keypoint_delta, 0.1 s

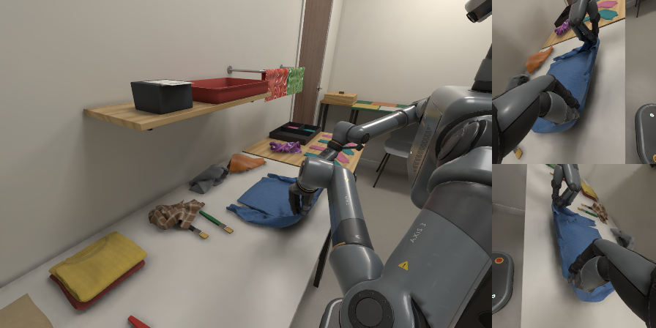R 333 459 804, 9 99 -5, -94 7 -33, 0, tips 15 40 123, 24 50 125, 6 50 126, -13 47 121. L 202 460 597, 9 99 -6, 14 -7 -99, 0, tips 14 -43 124, 24 -53 126, 6 -52 127, -13 -47 121. Base. Camera 1317, 1 43 90, 100 -2 0

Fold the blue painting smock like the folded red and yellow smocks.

R503504491497500503497500502t508538478i498475486m500485491r500500500 L508505498497500495497500504t509459476i498526487m500517490r500500500
